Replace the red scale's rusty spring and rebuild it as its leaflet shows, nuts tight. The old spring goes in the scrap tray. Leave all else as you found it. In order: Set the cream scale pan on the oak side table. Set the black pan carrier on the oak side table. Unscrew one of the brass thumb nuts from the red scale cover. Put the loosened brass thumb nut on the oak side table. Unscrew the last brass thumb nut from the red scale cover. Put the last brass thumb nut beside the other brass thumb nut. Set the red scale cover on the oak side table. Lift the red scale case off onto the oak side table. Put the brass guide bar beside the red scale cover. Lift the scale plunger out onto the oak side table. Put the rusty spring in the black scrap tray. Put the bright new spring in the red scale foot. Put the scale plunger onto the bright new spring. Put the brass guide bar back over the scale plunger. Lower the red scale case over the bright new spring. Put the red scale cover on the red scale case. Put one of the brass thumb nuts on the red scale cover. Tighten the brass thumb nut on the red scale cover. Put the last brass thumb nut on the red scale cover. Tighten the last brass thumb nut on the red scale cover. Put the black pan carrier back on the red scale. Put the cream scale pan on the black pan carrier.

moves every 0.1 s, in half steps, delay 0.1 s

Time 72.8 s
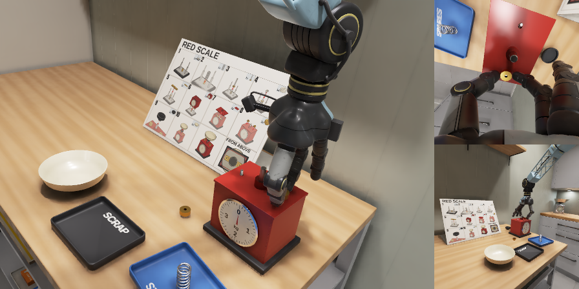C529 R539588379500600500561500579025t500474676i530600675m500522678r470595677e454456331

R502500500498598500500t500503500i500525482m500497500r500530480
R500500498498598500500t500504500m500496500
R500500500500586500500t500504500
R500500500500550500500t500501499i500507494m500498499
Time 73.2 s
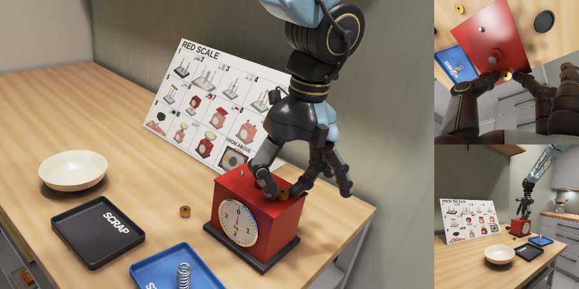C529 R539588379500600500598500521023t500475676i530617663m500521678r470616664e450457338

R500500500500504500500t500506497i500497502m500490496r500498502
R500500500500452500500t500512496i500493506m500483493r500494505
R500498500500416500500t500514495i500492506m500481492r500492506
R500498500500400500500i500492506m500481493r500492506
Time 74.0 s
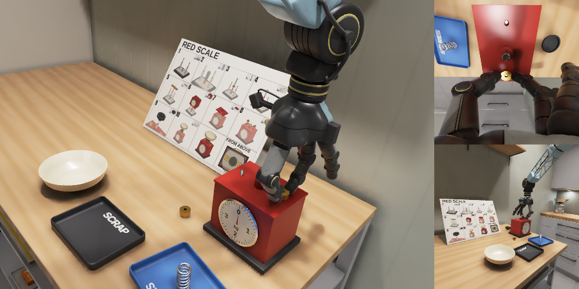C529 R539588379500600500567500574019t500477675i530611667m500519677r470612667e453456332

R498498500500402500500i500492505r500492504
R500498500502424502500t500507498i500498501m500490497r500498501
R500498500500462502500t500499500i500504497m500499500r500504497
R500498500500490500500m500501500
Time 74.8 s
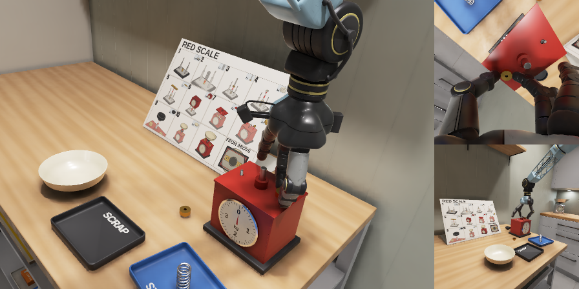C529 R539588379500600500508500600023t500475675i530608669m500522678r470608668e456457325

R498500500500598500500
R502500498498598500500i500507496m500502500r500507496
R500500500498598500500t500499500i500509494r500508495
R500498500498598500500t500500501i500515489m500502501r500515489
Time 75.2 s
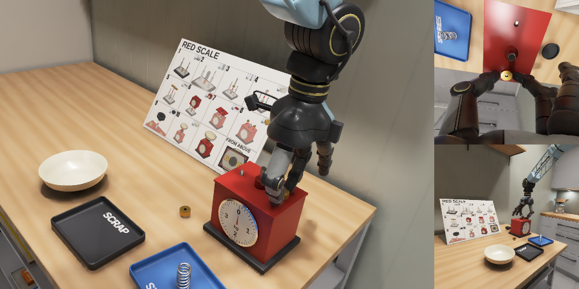C529 R539588379500600500574500568025t500474675i530612667m500523677r470612666e452457334

R500498498500598498500t500504501
R500500500500596498500t500504500
R498500500500570500500t500501500m500498500r500502498
Rt500504498i500498502m500491498r500497502
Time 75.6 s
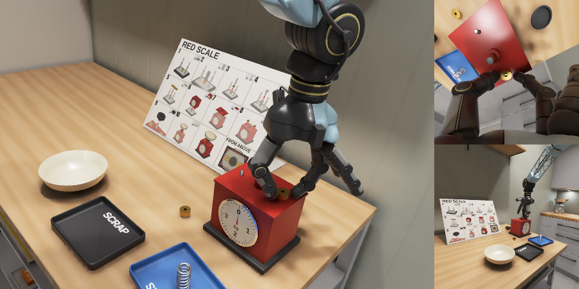C529 R539588378500600500599500512025t500475676i530623658m500524678r470624657e449456340

R502500500500476500500t500509496i500493506m500484495r500493506
R500500502500430500500t500513495m500481493r500492506
R500498502500404500500i500492506m500484494r500492506
R500498502500398500500t500513495i500492506m500482493r500492506
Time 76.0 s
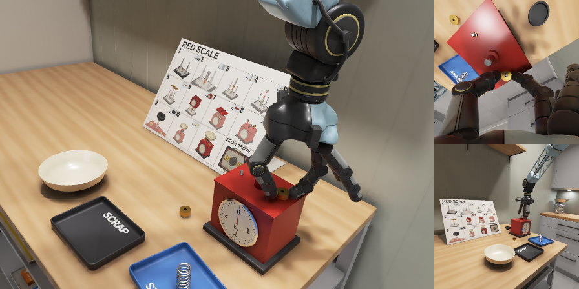C529 R539588378500600500598500520020t500477675i530619662m500519677r470619661e450457339

R500498500502400500500i500492506r500492505
R498498500502400500500t500514495i500492505m500481492r500492505e522500456
R498498500500400500500i500492505r500492505
R498498500500400500500i500492505r500492504
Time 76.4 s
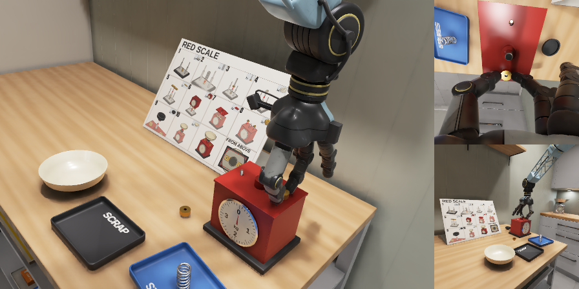C529 R539588379500600500560500580019t500477675i530610668m500519677r470609668e454456331

R498498500500408502500t500510497i500495503m500485495r500495503
R498498500500442502500t500503499i500501499m500495499r500501499
Rt500499500i500505497m500500499r500505497
Ri500505497m500500499r500505497
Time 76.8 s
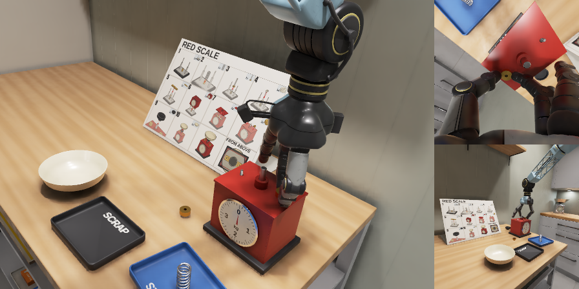C529 R539588379500600500503500600020t500477675i530603672m500520677r470603672e457457325

R498500500500508500500t500499500m500500499
R500500500500542500500t500499500m500501500
R500500500500578500500t500498500m500501500
R500500500500596500500m500501500
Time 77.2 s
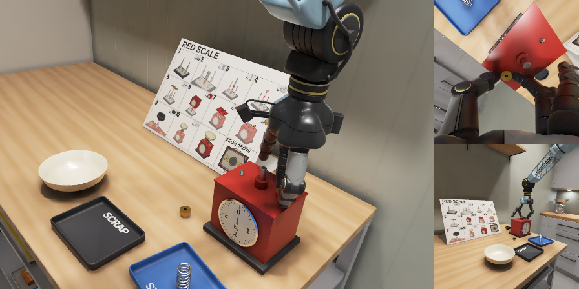C529 R539588379500600500521500598024t500475676i530608670m500522677r470608669e456457327

R500500500500598500500
R500498498498598500500i500508495m500502501r500508495
R500498498498598500500i500512491r500512492
R500500500498598498500t500503500i500515488m500499501r500516489
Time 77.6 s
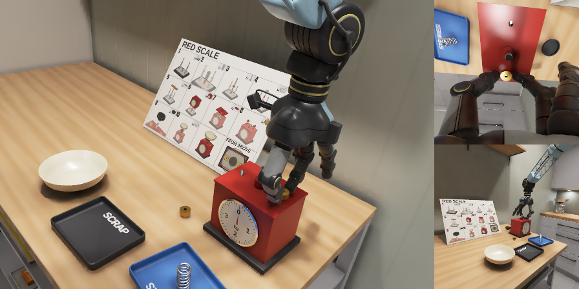C529 R539588379500600500574500567026t500474676i530610669m500523677r470609668e453456333

R500500500498598498500t500505500m500496500
R500500500500586500500
R500500498500550500500t500502500i500502499m500496499r500500499
R502500498500504500500t500506497i500496504m500490496r500497503e503500494
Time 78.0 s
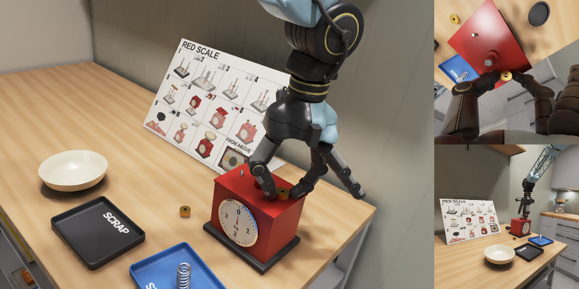C529 R539588379500600500600500506021t500476676i530624658m500521678r470625657e449457341

R500500502500452500500t500512495i500493506m500482493r500494505
R500500500500416500500t500513495i500493506m500480492r500492506
R500498500500400500500t500514495i500492506m500480492r500491507
R500498500502398500500i500492506r500492506
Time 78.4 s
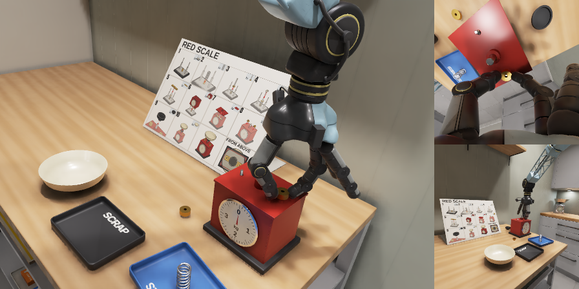C529 R539588379500600500596500529018t500477675i530619662m500519677r470618663e451456338

R500498500502400500500i500492506r500492505
R500498500502400500500i500492505r500492505
R500498500500400500500i500492505r500493504
R500498500500402500500i500493504r500492504
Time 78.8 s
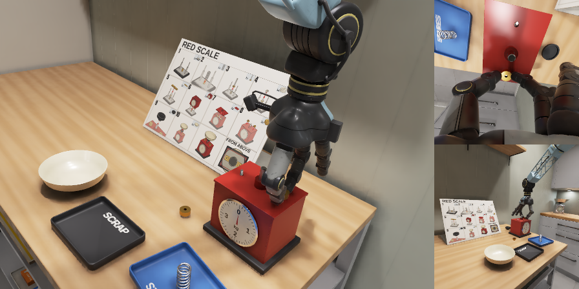C529 R539588379500600500552500585018t500478675i530610669m500519677r470608670e454456330

R500498500500424500500t500507498i500499501m500490497r500498501
R500498500500462500500t500499500i500504497m500499500r500504498
Ri500505497m500501500
Rt500499500
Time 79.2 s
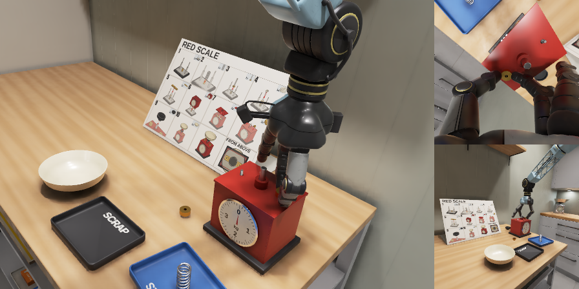C529 R539588379500600500503500600019t500477675i530606671m500520678r470604672e457457325

Rt500499500m500500499
Rt500499500m500500499
Rt500497500m500501500
R498500500500522500500m500502500
R500500500500560500500t500499500m500501500
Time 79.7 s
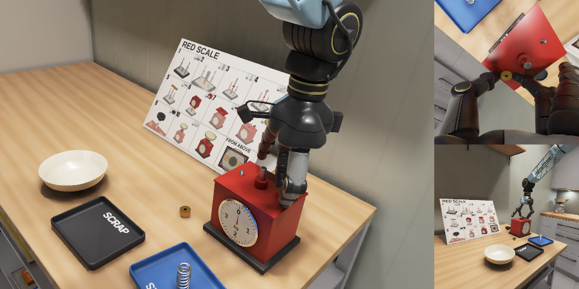C529 R539588379500600500504500600024t500474676i530610669m500522677r470608670e456457325

R500500500500588500500
R500500500500598500500i500505497m500501500r500505496
R500500498500598500500i500509493m500502500r500510493
R500498498498598500500t500499500i500511492r500512491e485500530
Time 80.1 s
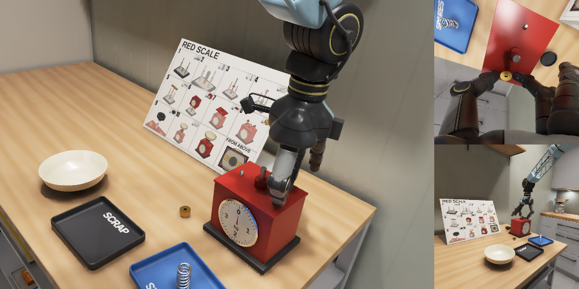C529 R539588379500600500553500584025t500474676i530611668m500522677r470608670e454456331

R500498498498598500500t500501501i500510491m500500501r500513490
R500500498500598500500t500504501m500497501
R500500500500598500500t500504500
R500500500500570500500t500502500m500498500
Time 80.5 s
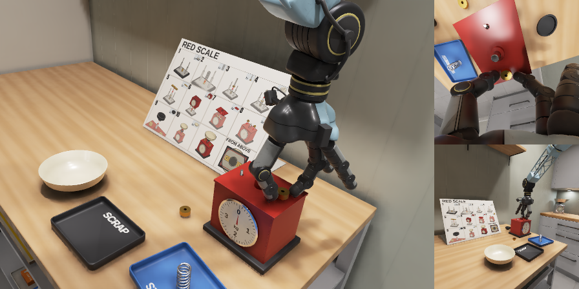C529 R539588378500600500596500530026t500474676i530619662m500523678r470623659e451456337

Rt500504498i500504497m500494497r500499501
R500500500500476500500t500509496i500500499m500487494r500495504
R500500500500430500500t500514494i500495504m500480491r500492507
R500498500500404500500i500492506m500482493r500492506
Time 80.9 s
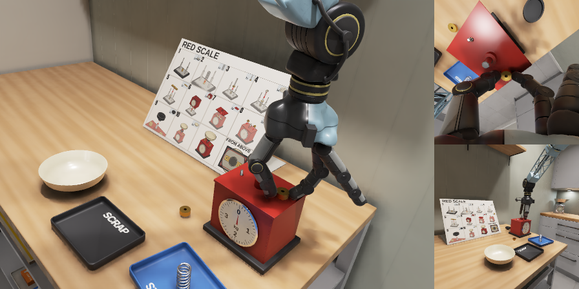C529 R539588379500600500600500505019t500477676i530621660m500519677r470623659e449457340

R500498500500398500500t500513495i500492506m500482493r500492506
R500498500500400500500i500492506r500492506
R500498500502400500500i500492505r500492505
R500498500502400500500i500492505r500492505
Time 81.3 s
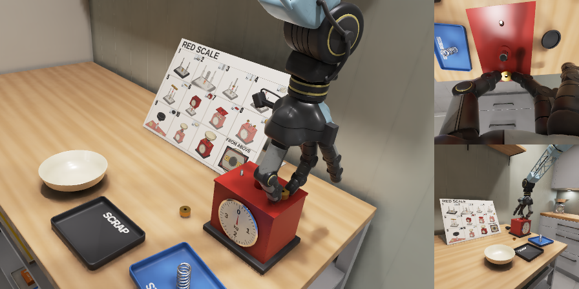C529 R539588379500600500573500568017t500478675i530612667m500519676r470613666e453457333

R500498500502402500500i500493504r500493505
R500498500500408500500t500510497m500486495r500496503
R500498500500442500500t500503499i500501500m500495499r500501500
R500498500500478500500t500499500i500504498m500500499r500503498
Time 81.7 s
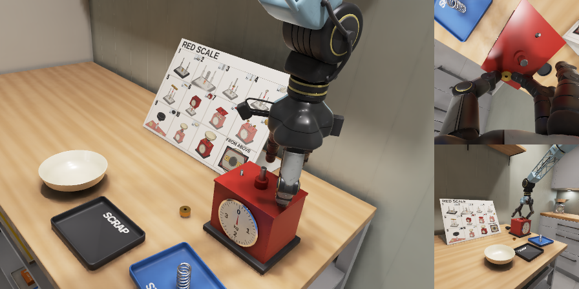C529 R539588379500600500512500599018t500478675i530604672m500519677r470606672e456457326

Rm500501500
R500498500500510500500t500499500
R500500500500542500500t500499500i500501499r500500499
R500500500500576500500t500498500m500500499r500500499
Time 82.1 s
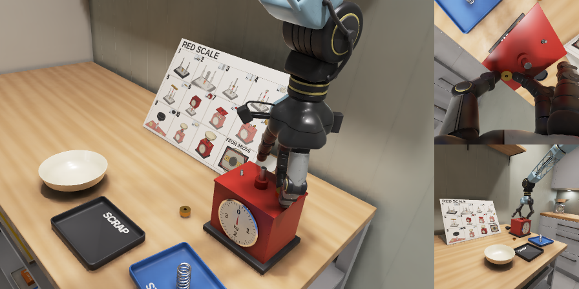C529 R539588379500600500504500600021t500476675i530607670m500521677r470606672e457457325

R500500500498596500500r500503497
R500498500498600500500m500500499r500499500
R498500500500598500500r500507495
R500500500500598500500e487498527
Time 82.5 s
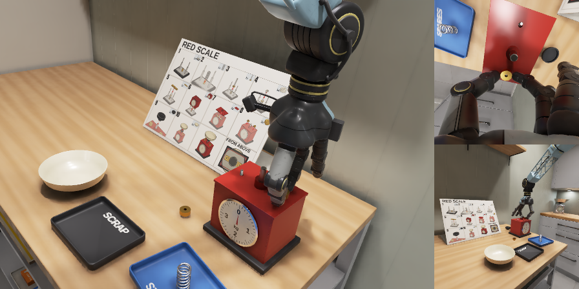C529 R539588379500600500561500579023t500474675i530608670m500521676r470601675e453457332

R500500498500598500500t500502500i500517487m500501502r500526481
R500500500500598500500t500504500m500499502r500524482
R498500500500586500500t500499501
R500498500498550500500t500501500m500500501
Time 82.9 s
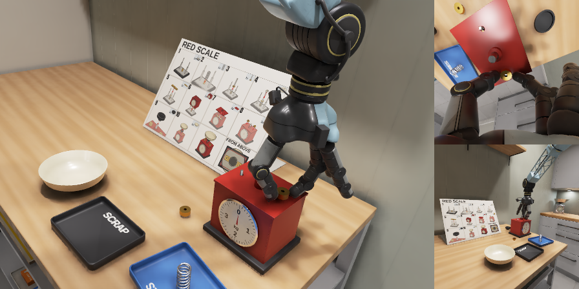C529 R539588378500600500598500521024t500475676i530620661m500522678r470616665e450456338

R500500500500504500500t500505498i500498502m500492497r500503497
R500500500500452500500t500513496i500493506m500483493r500499501
R500500500500416500500t500516494m500479491r500495504
R500498500500400500500t500514495i500492506r500493505
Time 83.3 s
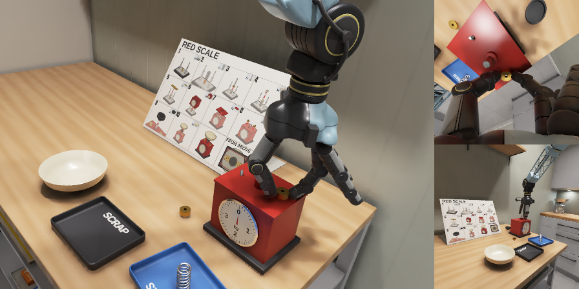C529 R539588379500600500599500512019t500477675i530622659m500519677r470619662e450456339

R500498500502398500500i500492506r500493505
R500498500502400500500i500492506r500493505
R500498500500400500500i500492505r500492505
R500498500500400500500i500492505
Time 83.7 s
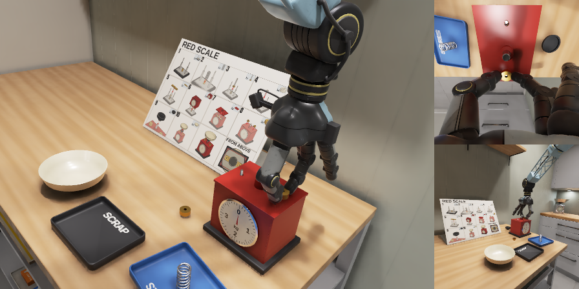C529 R539588379500600500567500574017t500478675i530613667m500519677r470611668e453456332

R500498500500400500500i500493504
R500498500502424502500t500507498i500499501m500490497r500501500
R500498500500462502500t500499500i500504498m500499500r500504498
Ri500505497m500501500
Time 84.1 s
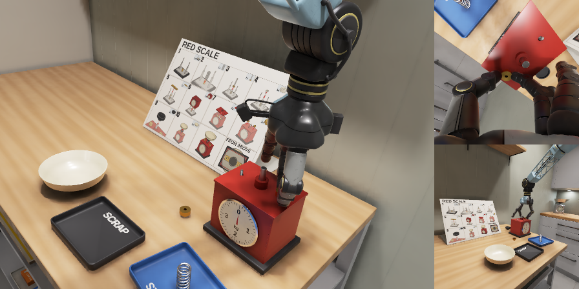C529 R539588379500600500507500600018t500478675i530605672m500519677r470605672e457457325

R498500500500502500500t500499500
R500500500500524500500t500499499m500500499r500502499
R500500500500560500500t500499500m500501500
R500500500500588498500t500498500m500501499
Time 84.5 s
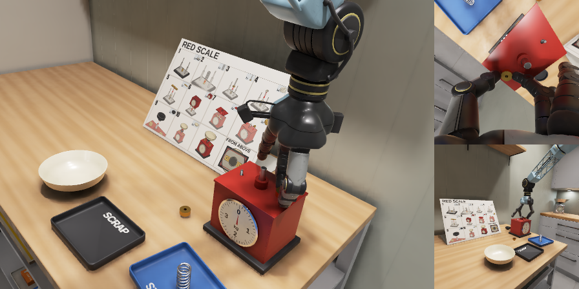C529 R539588379500600500508500600022t500476675i530609669m500521677r470608671e457457325

R500500500500598498500r500499500
R500498500500600500500m500501499r500499500e483498532
R500500500498600500500t500499500
R500500498498598500500t500500501i500515488m500502502r500517487
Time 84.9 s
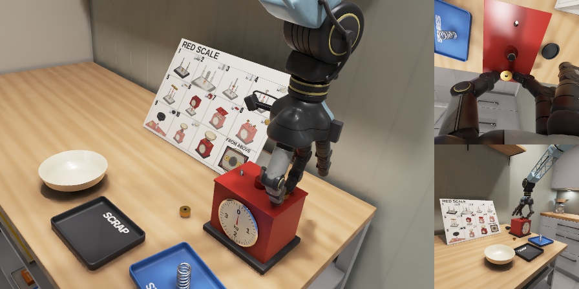C529 R539588379500600500568500574024t500474675i530610669m500522677r470608670e453456332

R498500500500598500500t500504501m500499502
R500498500500596500500
R500500500500570500500t500501500m500499500
Rt500503498i500500501m500495498r500500499
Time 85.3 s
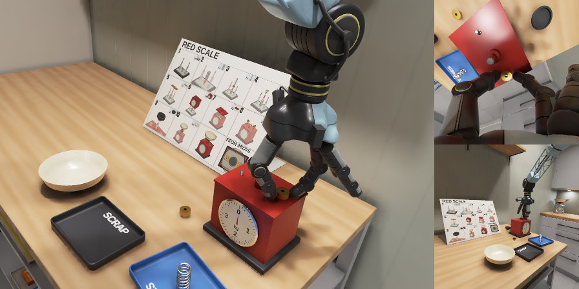C529 R539588378500600500599500512024t500475676i530623658m500523678r470623658e449456339

R500500498500476500500t500508496i500493506m500488495r500496503
R500500500500430500500t500513495m500481492r500493506
R500498500500404500500t500513495i500490508m500482492r500492506
R500498500500398500500t500513495i500494505m500482493r500492506
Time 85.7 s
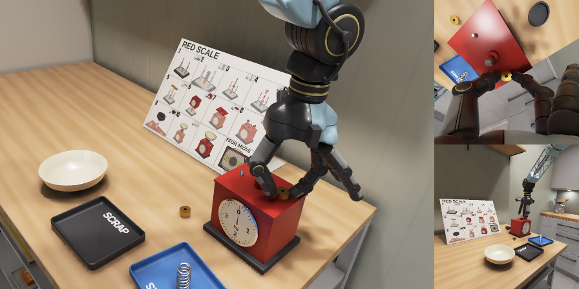C529 R539588379500600500596500529018t500477675i530615665m500519676r470620661e451456337

R500498500500400500500i500496503r500492506
R500498500502400500500i500498501m500482493r500492505
R500498500502400500500i500498501r500492505e522502456
R500498500502400500500r500492505
